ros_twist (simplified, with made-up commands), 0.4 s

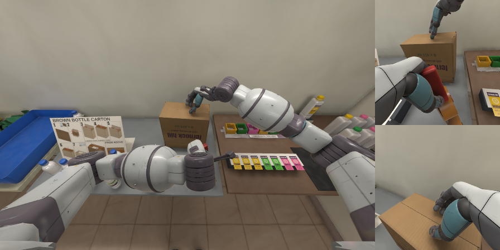R 714 -17 1085, -2 50 -87, 98 17 8, 41, tips 21 27 154, 34 89 154, 9 89 155. L 428 -76 1008, 16 -34 -93, -91 -42 0, 18, tips 21 -41 153, 33 -79 154, 9 -78 154. Base. Head 0 46. Camera 130 -1 1532, 70 0 -72, 0 -100 0

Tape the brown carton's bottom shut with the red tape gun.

right_twist: {linear: {x: 0.000, y: 0.000, z: 0.000}, angular: {x: 0.00, y: 0.00, z: 0.00}}
right_gripper: {position: 0.040}
right_thumb: {thumb_x: 0.000, thumb_y: 0.000, thumb_z: 0.000}
right_index: {index_x: 0.000, index_y: 0.000, index_z: 0.000}
right_middle: {middle_x: 0.000, middle_y: 0.000, middle_z: 0.000}
left_twist: {linear: {x: 0.001, y: 0.000, z: 0.002}, angular: {x: 0.00, y: 0.00, z: 0.00}}
left_gripper: {position: 0.003}
left_thumb: {thumb_x: 0.000, thumb_y: 0.000, thumb_z: 0.000}
left_index: {index_x: 0.000, index_y: 0.000, index_z: 0.000}
left_middle: {middle_x: 0.000, middle_y: 0.000, middle_z: 0.000}
cmd_vel: {linear: {x: 0.000, y: 0.000}, angular: {z: 0.000}}
head: {pan: 0.00, tilt: 0.00}
